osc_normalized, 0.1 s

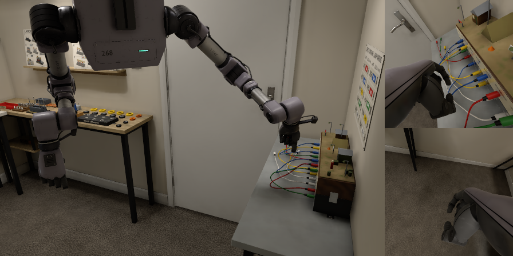R 88 -278 137, -49 -4 -87, 87 1 -49, 10, tips 15 29 108, 22 64 110, 5 43 74, -11 40 66, -27 38 59. L 258 617 133, 21 -5 -98, 77 -60 19, 10, tips 15 -29 108, 22 -63 110, 5 -44 68, -12 -42 61, -27 -38 55. Base. Camera 1051 -176 646, -86 36 -35, 40 92 -3

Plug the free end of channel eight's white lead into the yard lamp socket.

[0.000, 0.000, 0.000, 0.000, 0.000, 0.000, 0.78, 0.000, 0.000, 0.000, 0.000, 0.000, 0.000, 0.000, 0.000, 0.000, 0.000, 0.000, 0.000, 0.000, 0.000, 0.000, 0.031, -0.070, 0.006, -0.028, 0.014, -0.197, 0.78, 0.000, 0.000, 0.000, 0.000, 0.000, 0.000, 0.000, 0.001, 0.008, 0.000, 0.001, 0.008, 0.000, 0.000, 0.000, 0.000, 0.000, 0.000]
